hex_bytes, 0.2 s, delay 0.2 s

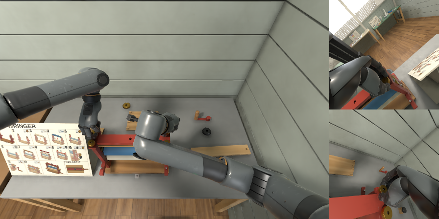R 7 566 347, 1 100 -1, 56 0 83, 16, tips 16 32 122, 25 66 124, 6 63 123, -14 43 56. L -294 561 351, 1 100 2, 10 -2 100, 16, tips 18 -31 123, 25 -63 123, 6 -64 123, -14 -43 57. Base. Head 0 50. Camera 850, 0 77 64, 100 0 0

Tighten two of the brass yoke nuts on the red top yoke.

7FE8057FA800800800D117E479F81680784480980083680A800800800800800800800800800CFE80386481B8007CB8088007CC80D800800800800800800800800
